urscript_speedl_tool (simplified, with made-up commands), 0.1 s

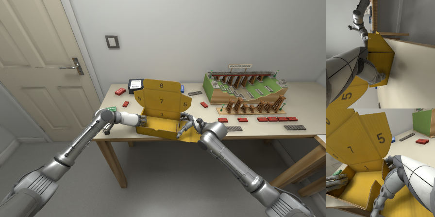R 80 591 527, -84 53 11, 18 8 98, 104, tips 6 -31 121, 25 132 121, 7 132 121, -11 128 122. L -134 599 571, 32 63 71, -94 11 32, 6, tips 17 -40 133, 24 -62 135, 7 -63 135, -11 -65 131. Base. Camera 1480, 0 66 75, 100 0 0

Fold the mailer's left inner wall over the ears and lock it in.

right: speedl(in_tool([0.000, 0.000, 0.000, 0.00, 0.00, 0.00]), a=5)
right: rq_move(0)
right: set_thumb([0.000, 0.000, 0.000])
right: set_index([0.000, 0.000, 0.000])
right: set_middle([0.000, 0.000, 0.000])
right: set_ring([0.000, 0.000, 0.000])
left: speedl(in_tool([-0.011, -0.001, -0.008, 0.00, 0.00, 0.00]), a=5)
left: rq_move(238)
left: set_thumb([0.000, 0.015, 0.000])
left: set_index([0.000, -0.010, 0.000])
left: set_middle([0.000, -0.010, 0.000])
left: set_ring([0.000, 0.000, 0.000])
set_base([0.000, 0.000, 0.00])
